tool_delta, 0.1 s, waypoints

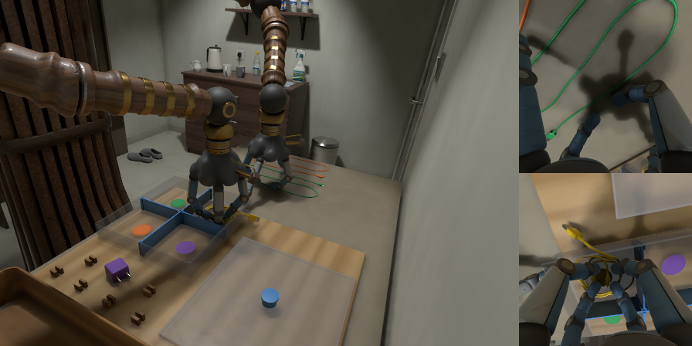R -79 453 657, 0 100 0, -99 0 -16, 33, tips 0 -27 179, 27 0 179, 0 25 178, -27 0 179. L 51 474 860, 0 100 0, 90 0 -43, 34, tips 0 27 162, 146 0 157, 0 -27 163, -146 0 157. Base. Camera 483, 3 45 89, 100 -7 0

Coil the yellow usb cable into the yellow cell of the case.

R498500504500499544502t500500499i500500500m500502501r500500500 L500501501t500499500i501500499m500500500r500499500 B500500500
